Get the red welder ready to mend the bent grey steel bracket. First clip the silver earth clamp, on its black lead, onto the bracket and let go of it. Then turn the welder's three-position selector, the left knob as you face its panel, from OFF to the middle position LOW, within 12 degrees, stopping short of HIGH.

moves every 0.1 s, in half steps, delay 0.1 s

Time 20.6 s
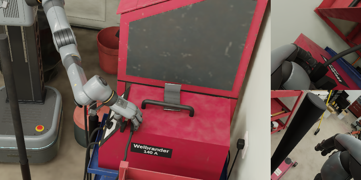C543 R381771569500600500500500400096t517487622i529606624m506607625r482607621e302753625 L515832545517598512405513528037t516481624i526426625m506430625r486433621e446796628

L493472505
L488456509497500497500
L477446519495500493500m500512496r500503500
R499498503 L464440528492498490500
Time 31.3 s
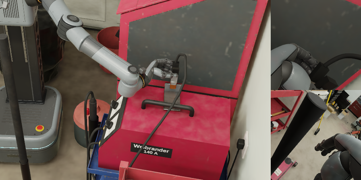C543 R381771569500600500500500400096t517487622i529606624m506607625r482607621e302753625 L560808602599513506505503400037t517482624i526427625m506431625r486434621e452779628

hold
L498498501
hold
L499498503497500499500
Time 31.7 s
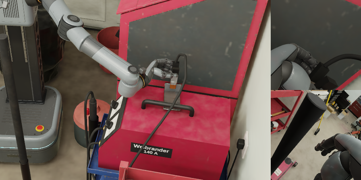C543 R381771569500600500500500400096t517487622i529606624m506607625r482607621e302753625 L560807602599512506506503400037t517482624i526427625m506431625r486433621e452779628

hold
hold
Lt508464489i499519495m500511496r500504499
L499498503500498500500t504482497i499509498m500505498r500502500
L498498505498496501500t500501500i500499500m500501500r500499500
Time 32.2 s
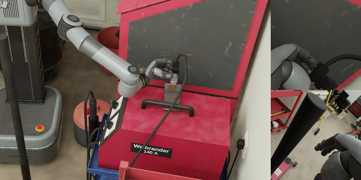C543 R381771569500600500500500400096t517487622i529606624m506607625r482607621e302753625 L560808602599512506505503400037t517482624i526427625m506431625r486433621e452779628

Lm500499500
Lt500500499i500498500m500498500r500498500
Lt501500500i500497500m500497500r500497500
Lt501500500i500496500m500496500r500496500
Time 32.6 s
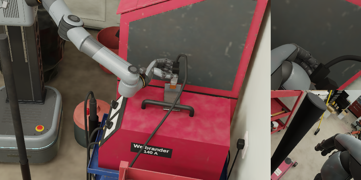C543 R381771569500600500500500400096t517487622i529606624m506607625r482607621e302753625 L560807602599513507507502400043t516487624i526426625m506429625r486432621e453779628

Lt501504500i501491500m500491500r499489500
Lt501508499i501487500m500486500r499487500
Lt501513499i501485500m500484500r499485500
Lt500509500i501491500r499487500
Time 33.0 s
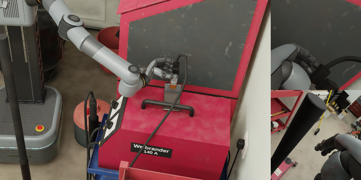C543 R381771569500600500500500400096t517487622i529606624m506607625r482607621e302753625 L560807602599513507507502400061t517493623i527414625m506417625r484420621e453779628

L500500500t500503500i500497500
Li500501500
hold
L500498500e494504496
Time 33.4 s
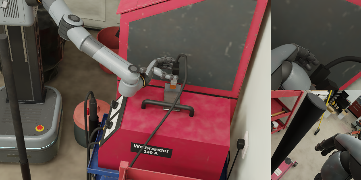C543 R381771569500600500500500400096t517487622i529606624m506607625r482607621e302753625 L560807602599513507507502400073t517498623i528408625m506409625r484410621e453779628

Le495506498
L500498500
hold
hold
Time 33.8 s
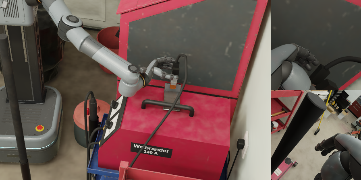C543 R381771569500600500500500400096t517487622i529606624m506607625r482607621e302753625 L560807602599513507507502400073t517498623i528409625m506409625r484409621e452779628

L498498501
L496498500
L490498497
L482498496502502499500
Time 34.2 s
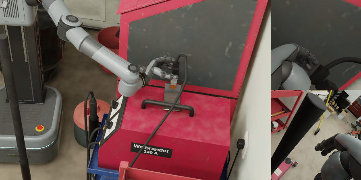C543 R381771569500600500500500400096t517487622i529606624m506607625r482607621e302753625 L559807602599513507507502400073t517498623i528409625m506409625r484409621e451779628

L473496495
L460498496496498501500
L454500496491496503500
L449506495486492507500
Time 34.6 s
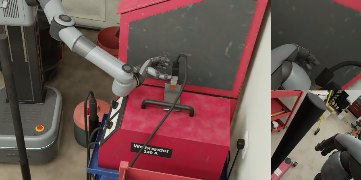C543 R381771569500600500500500400096t517487622i529606624m506607625r482607621e302753625 L551807601599514507507500400073t517498623i528409625m506409625r483409621e442776624

L445510497482486509500
L444514498476484511500
L443516496472484510500e471476496
L443516496472482510500e472478500
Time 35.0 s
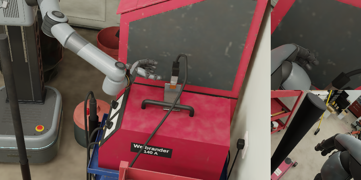C543 R381771569500600500500500400096t517487622i529606624m506607625r482607621e302753625 L540810600597522513517486402073t517498623i528409625m506409625r483409621e437772623

L441516496473482512500e473482495
L440518494471484513500e469476497
L438520493470484511500t500495500i500503500m500503500r500502500e467470502
L437524496471486513500t500489500i499508500m500508500r501508500e464470501
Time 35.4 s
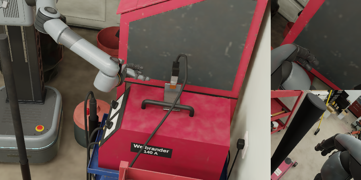C543 R381771569500600500500500400096t517487622i529606624m506607625r482607621e302753625 L525814599592535520532465412071t517497623i528410625m506410625r484410621e429765622

L435526497471486513500t500486501i499512500m500512500r501511500e453480500
L439526497469488514500t500489500i499512500m500512500r501511500
L444526498469490514500t500496500i500505500m500505500r500505500e456470508
L449524500469492514500t500498500i500504500m500503500r500504500e456472508
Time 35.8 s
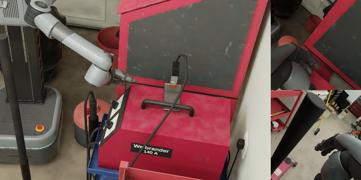C543 R381771569500600500500500400096t517487622i529606624m506607625r482607621e302753625 L513820599587546519542452423046t517484624i526422625m506422625r485421621e421761622

L454522502469494514500
L456522503470496516500t500491499i499507499m500504499
L459522505470496517500t500499500i500501500m500501500
L463522505468498518500i500499500
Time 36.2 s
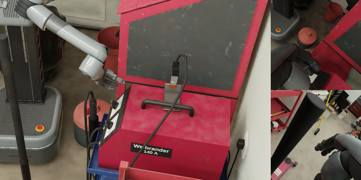C543 R381771569500600500500500400096t517487622i529606624m506607625r482607621e302753625 L501826599579560509552440440037t517479623i526427624m506425624r485423621e412751626

L466522506468498518500e486454520
L466520506468498518500e484464519
L468520506470498517500e485468518
L469520507471500519500e492468518
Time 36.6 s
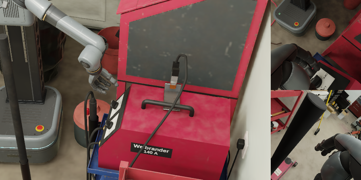C543 R381771569500600500500500400096t517487622i529606624m506607625r482607621e302753625 L495831599572570496560435454042t517482624i526424625m506424625r485424621e409744629

L470520507471500519500e496470517
L475518507474500516500e497474516
L479514506477500513500e506474515
L484512504483500511500
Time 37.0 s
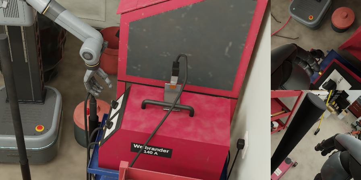C543 R381771569500600500500500400096t517487622i529606624m506607625r482607621e302753625 L487835600562576480570435469042t517482624i526424625m506424625r485424621e408736633

L491508503489500506500
hold
L498500501
hold
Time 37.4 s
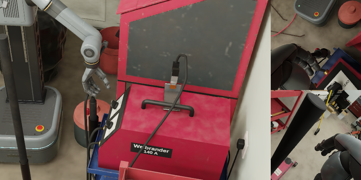C543 R381771569500600500500500400096t517487622i529606624m506607625r482607621e302753625 L486837601560577476571436472042t517482624i526424625m506424625r485424621e410734635

hold
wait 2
L502500499
hold
hold
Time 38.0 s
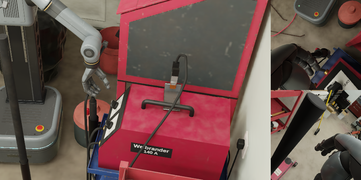C543 R381771569500600500500500400096t517487622i529606624m506607625r482607621e302753625 L486837600560577476571436472042t517482624i526424625m506424625r485424621e410734635

hold
L504506499499500503500
L509514497
L518524496
L523532493
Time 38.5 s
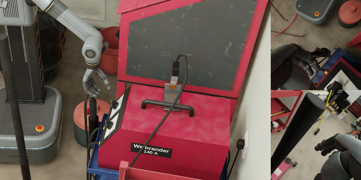C543 R381771570500600500500500400096t517487622i529606624m506607625r482607621e302753625 L488839600559577476572437472042t517482624i526424625m506424625r485424621e413735633

L526538490e521536477
L528540490e514548474
L524538491e507552474
L520532490e502548478
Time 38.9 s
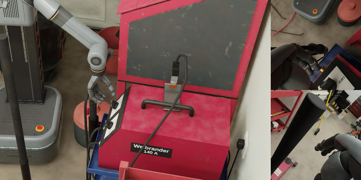C543 R381771569500600500500500400096t517487622i529606624m506607625r482607621e302753625 L494847598559577476572437472042t517482624i526424625m506424625r485424621e416745628

L514522493e500540483
L511516496e500528489
L507512497e499522492
L506508498e495520493
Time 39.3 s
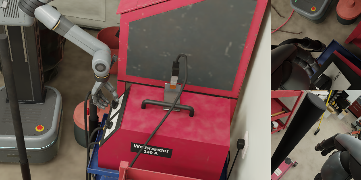C543 R381771569500600500500500400096t517487622i529606624m506607625r482607621e302753625 L497852596559577476572437472042t517482624i526424625m506424625r485424621e416752625

L502504499500502500500
L500500500
hold
Lt500497500i500503500m500503500r500503500
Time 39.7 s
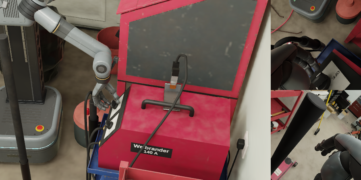C543 R381771569500600500500500400096t517487622i529606624m506607625r482607621e302753625 L497853596558577475572437472042t517482624i526424625m506424625r485424621e416753624

Lt500495500i500505500m500505500r500505500
Lm500505500r500505500
Lt500496500i500505500m500505500r501506500
Lt500496500i500505500m500505500r501506500
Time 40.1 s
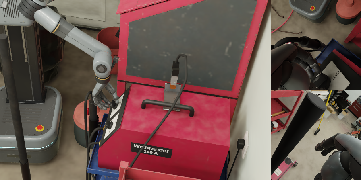C543 R381771569500600500500500400096t517487622i529606624m506607625r482607621e302753625 L497853596558577475572437472032t517478624i526430625m506430625r485429621e416753624

Lt500496500i500505500m500505500r501506500
Lt500496500i500505500m500505500r501506500
Lt500496500i500505500m500505500r501506500
Lt500495500i500505500m500505500r501506500
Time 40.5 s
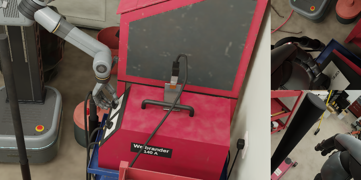C543 R381771569500600500500500400096t517487622i529606624m506607625r482607621e302753625 L497853596558577475572437472022t517474624i525436625m506435625r486437621e416753624

Lt500501500i500505500m500500499r501506500
Lt500493499i500503499m500503499
Lt502480494i499510496m500507497
Lt503468487i499517493m500511496
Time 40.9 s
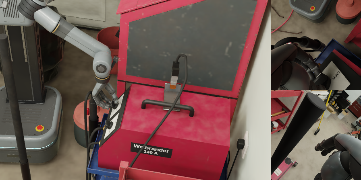C543 R381771569500600500500500400096t517487622i529606624m506607625r482607621e302753625 L497853596558577475572437472015t517469623i525438625m506437625r487443621e416753625

Lt504468485i498519492m500511495
Lt504468485i498520492m500513495r500501500
hold
hold
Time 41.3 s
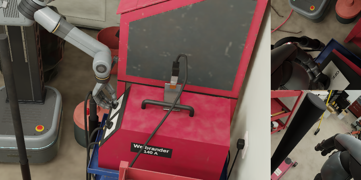C543 R381771569500600500500500400096t517487622i529606624m506607625r482607621e302753625 L497853596559577475572436472014t516468623i525439624m506437625r487443621e416753624

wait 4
L498498501
hold
hold
L497498499504502500500e495510498
L497498499508504499500e490518495
L497498499515508499500t506469486
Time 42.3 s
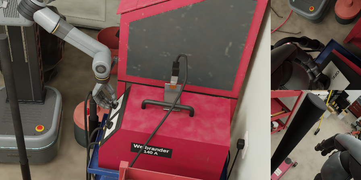C543 R381771569500600500500500400096t517487622i529606624m506607625r482607621e302753625 L497853596559577476571436470013t516467623i525439624m506437625r487444621e415754624

L499498498521512499500
L499498496526516497500
L499498496530518495500
L499498496533518496500
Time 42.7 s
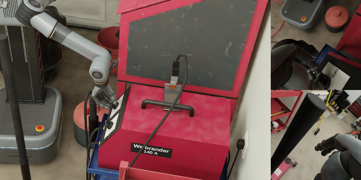C543 R381771569500600500500500400096t517487622i529606624m506607625r482607621e302753625 L497853596559579483565440453013t516468623i525439624m506437625r487444621e413760623

L499498496533518496500
L497498499532518494500
L497498499532518494500
L497498499532518494500
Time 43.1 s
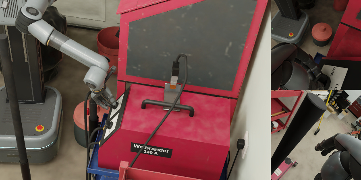C543 R381771569500600500500500400096t517487622i529606624m506607625r482607621e302753625 L497853596562579495553454429013t516468623i525439624m506437625r487444621e411770622

L497498499532518494500
L497498499530518495500
L499498498530518495500
L497498499532518494500
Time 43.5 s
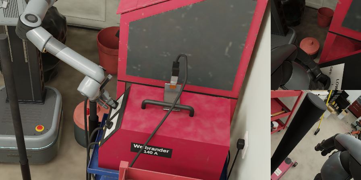C543 R381771569500600500500500400096t517487622i529606624m506607625r482607621e302753625 L497853595564576502541468415013t516467623i525439624m506438625r487444621e411775621

L497498499531518493500
L497498499531518493500
L497498499532520494500
L499498498530520495500
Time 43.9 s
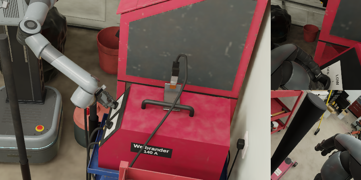C543 R381771569500600500500500400096t517487622i529606624m506607625r482607621e302753625 L497853595570571510524490403012t516467623i525439624m506438625r487444621e410784622

L499498498530518495500
L497498499528516494500
L499498498524514495500
L500498500516510496500
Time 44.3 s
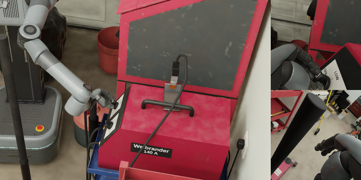C543 R381771569500600500500500400096t517487622i529606624m506607625r482607621e302753625 L497853595574566515511510401012t516467623i525439624m506438625r487444621e410790623

L500496500510506498500
L500496500
L501498497502500499500t504473487i498521492m500513495r500502500
hold
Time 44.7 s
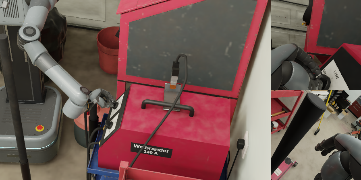C543 R381771569500600500500500400096t517487622i529606624m506607625r482607621e302753625 L497853595575565516508515401005t517461621i525440624m506438625r487444621e410792623

hold
hold
L500500500500500500500
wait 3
L500500500500500500500
hold
hold
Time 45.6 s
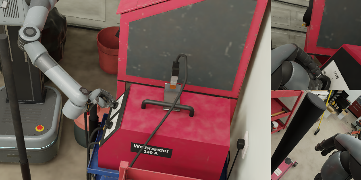C543 R381771569500600500500500400096t517487622i529606624m506607625r482607621e302753625 L497853595575564516509515402005t516461621i525441625m506439625r487446621e410792623

hold
Lt504479491i499517493m500511496r500501500
L500498500t501492497i499507498m500504499
L501498497498500501500t500501500i500499500m500499500r500499500
L501498497t500501500r500498500
Lt500501500i500499500m500498500r500497500
Lt500502500i500499500r500497500
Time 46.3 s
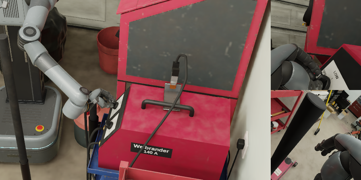C543 R381771569500600500500500400096t517487622i529606624m506607625r482607621e302753625 L497853595575564516509515401009t516463621i525438625m506437626r487445621e410792623

Lt500505500i500495499m500496499r499494500
Lt500513501i501489499m500491499r499486500
Lt501513502r499489500
Li501494500m500495500r499491500
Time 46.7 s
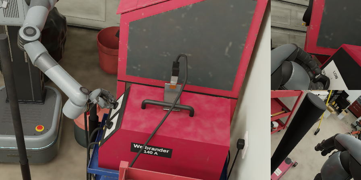C543 R381771569500600500500500400096t517487622i529606624m506607625r482607621e302753625 L497853595575564516508515401024t516471622i526431625m506430625r486435621e410792623

Li500499500r500495500
hold
Lt500501500
hold
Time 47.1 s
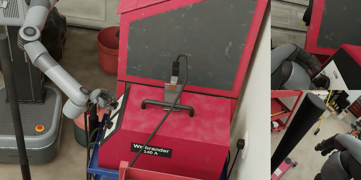C543 R381771569500600500500500400096t517487622i529606624m506607625r482607621e302753625 L497853595575564516509515401034t517478623i526428624m506427625r485428621e410792623

hold
L498498501
hold
L496498501
L494496502
L490490502
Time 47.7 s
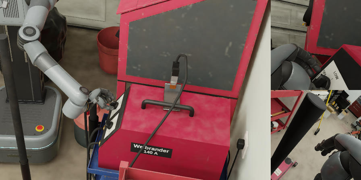C543 R381771569500600500500500400096t517487622i529606624m506607625r482607621e302753625 L496853595575564516509515401034t517478623i526428624m506427625r485428621e409791623

L484484504
L478476504e477478500
L472468504e473462502
L472464504e478454499
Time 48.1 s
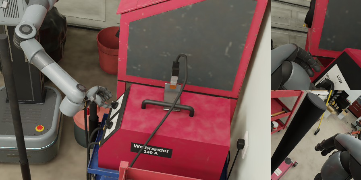C543 R381771569500600500500500400096t517487622i529606624m506607625r482607621e302753625 L492849596575564516508514401034t517478623i526428624m506427625r485428621e404786623

L476464505e483456500
L482474504e485464501
L488482502e494474500
L496490500
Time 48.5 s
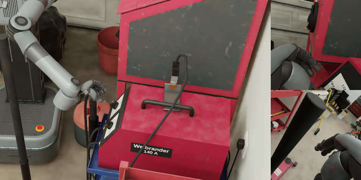C543 R381771569500600500500500400096t517487622i529606624m506607625r482607621e302753625 L487842597575564515508514401034t517478623i526428624m506427625r485428621e400778623

L500496500
hold
hold
hold
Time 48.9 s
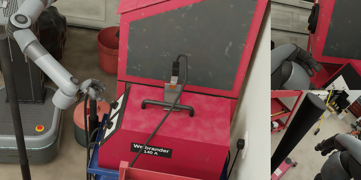C543 R381771569500600500500500400096t517487622i529606624m506607625r482607621e302753625 L487841597575564516508515401034t517478623i526428624m506427625r485428621e401778623

hold
hold
hold
hold
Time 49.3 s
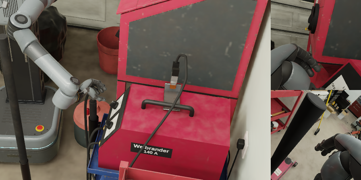C543 R381771569500600500500500400096t517487622i529606624m506607625r482607621e302753625 L487841597575564516508515401034t517478623i526428624m506427625r485428621e401778623

hold
hold
